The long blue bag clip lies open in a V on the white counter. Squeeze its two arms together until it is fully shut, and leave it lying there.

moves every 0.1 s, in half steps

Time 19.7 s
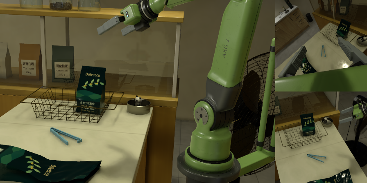C516 R483540541430550550563510577104

R500500500500500500493
R492514497499500497500
R482538496497500497485
R467568491494500494500
R457594490493500489486
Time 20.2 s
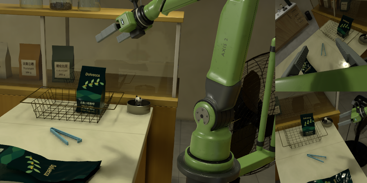C516 R479548541431553549563510577087

R449608487492502487500
R449616489491502484492
R449616489491502484500
R449616489491502484500
R451616490492504485500
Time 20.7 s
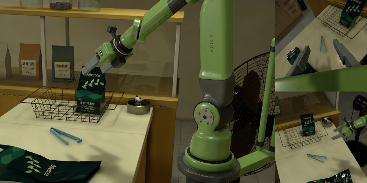C516 R466576538440565546566508575074

R452614492492504485500
R454616493492504485500
R453616495494502485500
R457618496494502487500
R458616501494504487500
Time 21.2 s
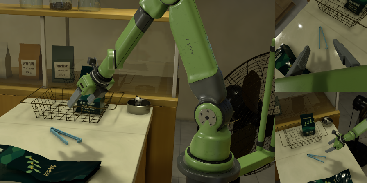C516 R455604537449574544568504573074

R463608503496506488500
R469600504497506489500
R477582505498504493500
R485566508497502495500
R490540505
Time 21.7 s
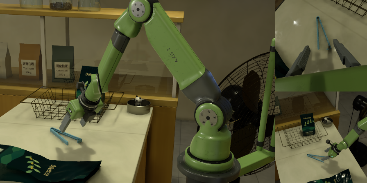C516 R449625538457579544571500570074

R496518505499502497500
hold
R500500500
hold
R500502500
R499514504
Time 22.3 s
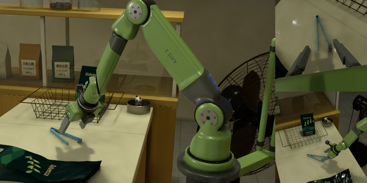C516 R449626539458579544572500570074

R499528508
R496538511
R496540511
R495534509
R496528507
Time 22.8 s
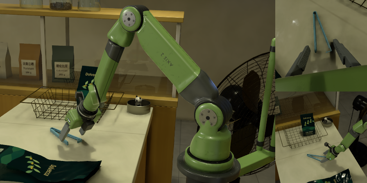C516 R448634541458579544572500570074

R497518503
R497512503500500500485
R497506501
R497504501500500500471
R497504501
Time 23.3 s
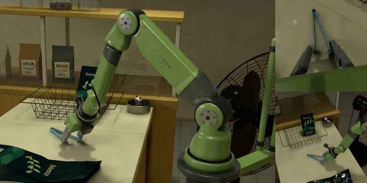C516 R447637541458579544572500570053

R497506503500500500477
R497506503
R499506504500500500490
R497506503500500500486
hold
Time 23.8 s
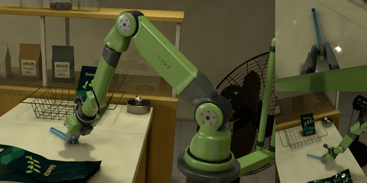C516 R447638542458579544572500570021

R497502501
hold
R500500500500500500492
R500500500500500500492
R500500500500500500492
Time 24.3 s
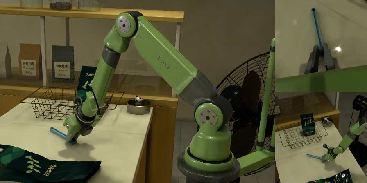C516 R447638542458579544572500570015

hold
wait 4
R500500500500500500517
hold
hold
hold
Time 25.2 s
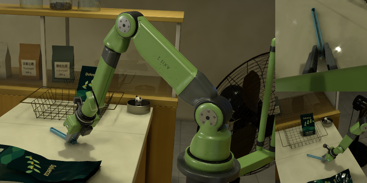C516 R447638542458579544572500570027

hold
hold
R500498500500498500518
R503488499
R506472496500500500526
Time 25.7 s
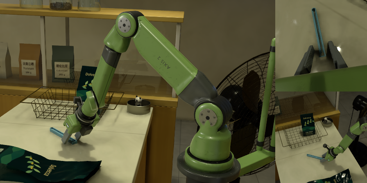C516 R447638542457579543571500570050

R509452491499500502500
R513436485499498504517
R516422482501498504500
R516418482501498504500
R514426484501498504500
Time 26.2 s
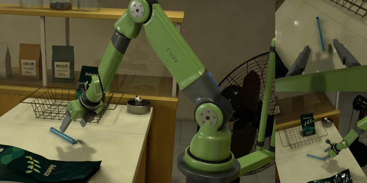C516 R450622539455578543571502571074

R510440489500498506500
R506466494
hold
hold
hold
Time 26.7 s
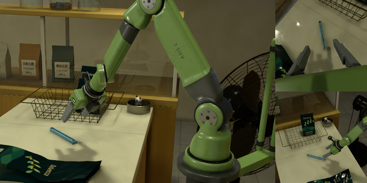C516 R451614537452577543570504571074

hold
hold
hold
hold
hold
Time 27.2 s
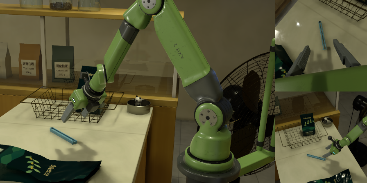C516 R451614537452577543570504571074

hold
hold
hold
hold
hold
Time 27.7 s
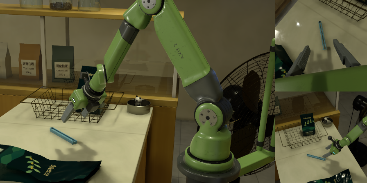C516 R451614537452577543570504571074

done
